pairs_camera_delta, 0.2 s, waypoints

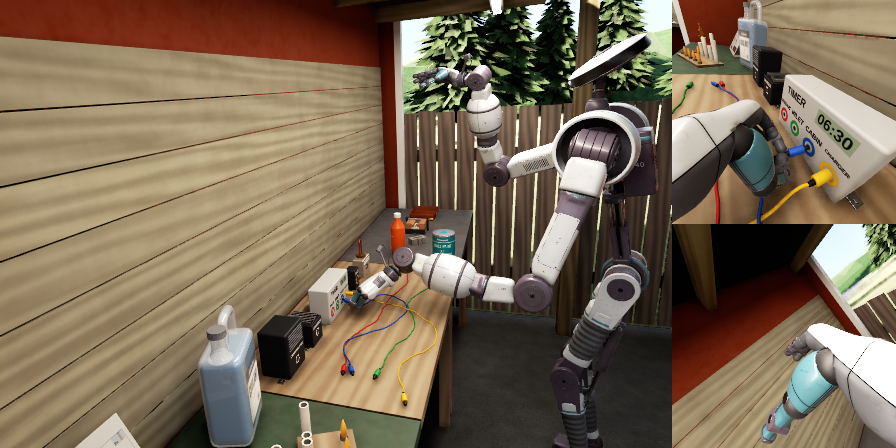R 364 -619 1977, -96 25 11, -4 -51 86, 119, tips 21 -14 152, 30 130 154, 6 130 155. L 66 301 1694, -51 69 51, 49 -26 83, 0, tips 24 -47 133, 27 -67 136, 9 -55 83. Base. Camera 1599, -7 -96 -28

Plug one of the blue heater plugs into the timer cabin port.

R: position x=+0 y=+0 z=+0 thumb thumb_x=+0 thumb_y=+0 thumb_z=+0 index index_x=+0 index_y=+0 index_z=+0 | L: position x=-2 y=+2 z=+0 rotation rx=-0.5 ry=-0.5 rz=-1.7 grip=+1 thumb thumb_x=+0 thumb_y=-3 thumb_z=-1 index index_x=+0 index_y=+3 index_z=-2 middle middle_x=+0 middle_y=+0 middle_z=+0 | base forward=+0 left=+0 turn_left=+0.0
